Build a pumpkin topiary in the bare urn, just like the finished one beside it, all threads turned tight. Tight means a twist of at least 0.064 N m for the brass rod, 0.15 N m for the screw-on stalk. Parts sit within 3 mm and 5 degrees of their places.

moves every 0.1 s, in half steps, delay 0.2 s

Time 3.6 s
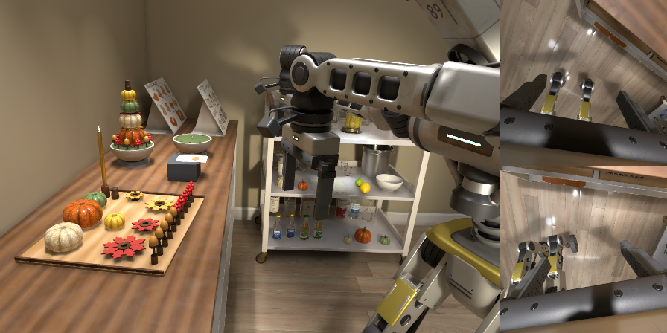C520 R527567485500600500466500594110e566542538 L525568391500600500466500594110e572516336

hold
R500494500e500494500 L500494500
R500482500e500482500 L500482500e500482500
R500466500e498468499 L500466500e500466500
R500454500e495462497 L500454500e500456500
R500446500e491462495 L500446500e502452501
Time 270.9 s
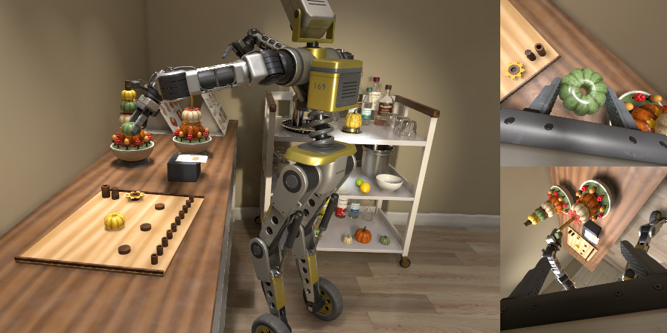C520 R477535687456565438565571528110e562525691 L393581569444579473456500590067e444535516

L523464571500536500500
L525464572500536500500
L528462572500536500500
L531462569500536500500
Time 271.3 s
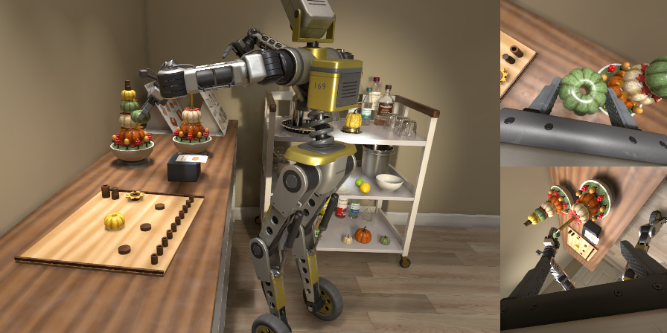C520 R477534687456565438565571528110e562525691 L398573585439579489482500598067e442535521

L534464569500536500500
L536464570500536500500
L538462569500536500500e491486527
L541462568500536500500
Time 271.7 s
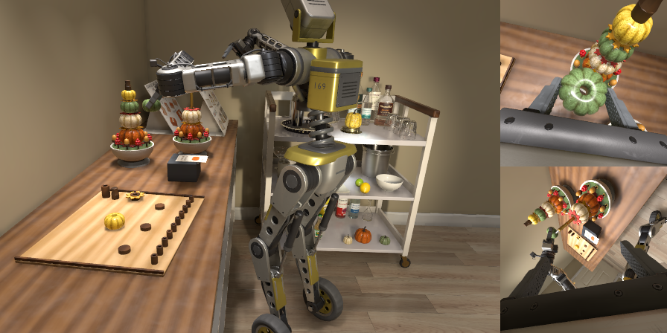C520 R477534687456565438565571528110e562525691 L405565601439579506510500600067e440534527

L548458572501532498500
L554454578501530498500
L556454582500530500500
L557456580500532500500
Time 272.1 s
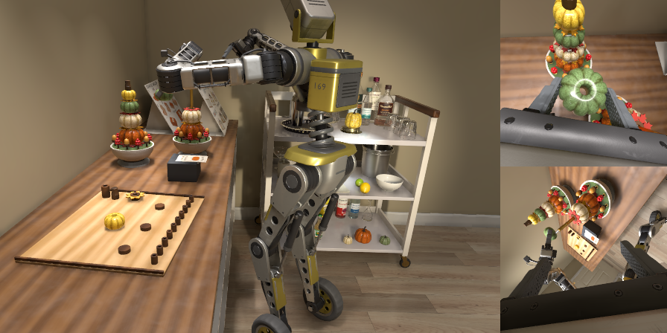C520 R477534687456565438565571528110e562525691 L415556616443579521535500594067e438531537

L553458575502534501500
L550464569502536501500e501482542
L542472559500536500500
L533480547500534500500
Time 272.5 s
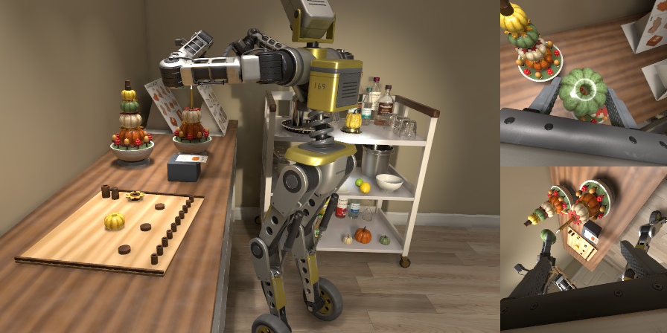C520 R477534687456565438565571528110e562525691 L428547634449579535557500582067e438528550

L523488532501530498500
L516494521500526500500
L510498511500518500500
L506502506500512500500
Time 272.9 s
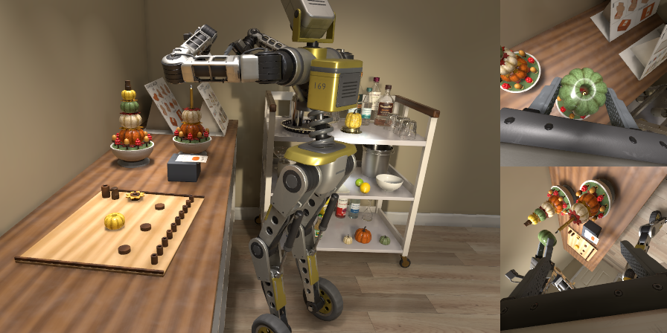C520 R477535687456565438565571528110e562525691 L434543643460579546576500565067e439527553

hold
hold
hold
L498514499
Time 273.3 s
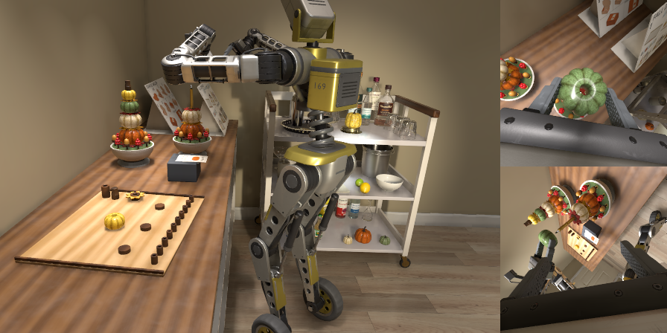C520 R477535687456565438565571528110e562525691 L435543644463579549581500559067e439528553

L498528499
L498534499
L501536498
L503538499
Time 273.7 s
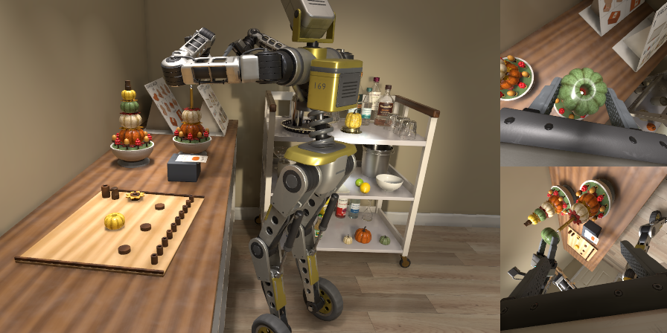C520 R477535687456565438565571528110e562525691 L435548644463579549580500559067e439530552

L500540500
L500552500
L500562500
L500562500
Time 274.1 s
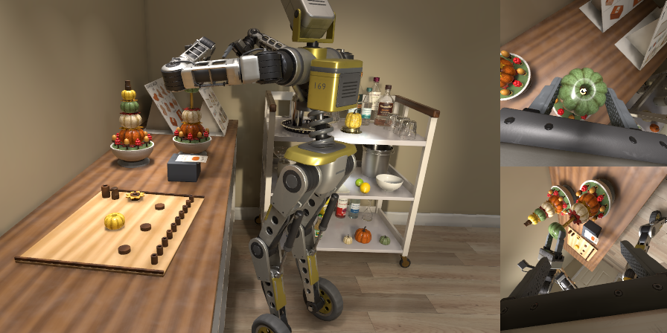C520 R477534687456565438565571528110e562525691 L435558644463579549580500560067e439535550

L500556500e503518488
L500544500
L500530500
L500514500
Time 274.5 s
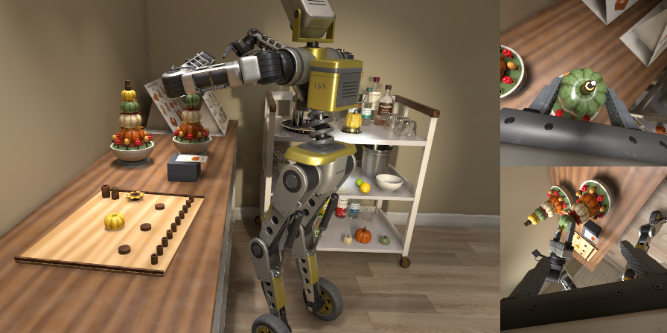C520 R477534687456565438565571528110e562525691 L435570644463579549580500559067e440539548

L500504500
hold
hold
L500500500500500500516
hold
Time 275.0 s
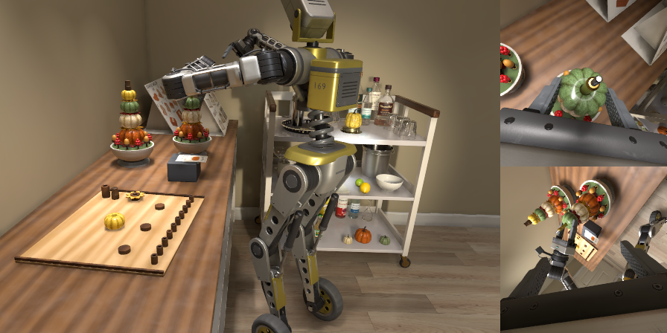C520 R477535687456565438565571528110e562525691 L435572644463579549580500560067e440540547

hold
hold
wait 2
L509494489
L520488474
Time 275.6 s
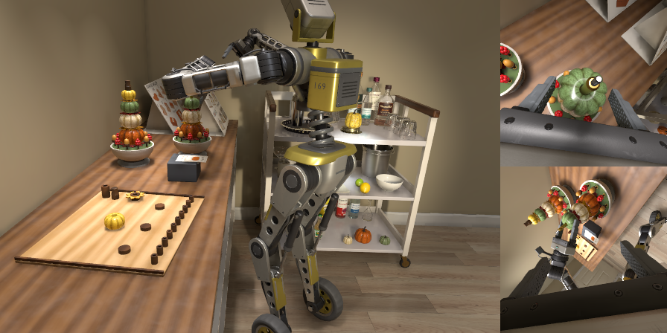C520 R477534687456565438565571528110e562525691 L435572644463579549580500560083e440540547

L529472459
L534458450500498500500
L516460454500488500500
L494472459500478500500
